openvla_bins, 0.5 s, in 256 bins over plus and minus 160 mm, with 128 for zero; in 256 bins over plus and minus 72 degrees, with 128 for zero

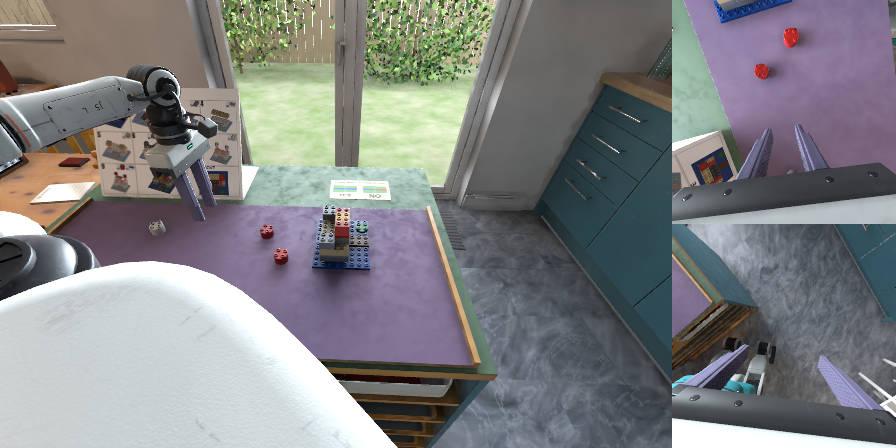R 396 175 33, 0 75 66, 67 49 -56, 128. L -298 -35 652, 3 76 65, -17 64 -75, 41. Base. Head 48 41. Camera 501, 0 -76 -66

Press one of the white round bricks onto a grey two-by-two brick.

128 128 128 128 128 128 255 31 134 153 128 94 101 83 128 128 128 128 128
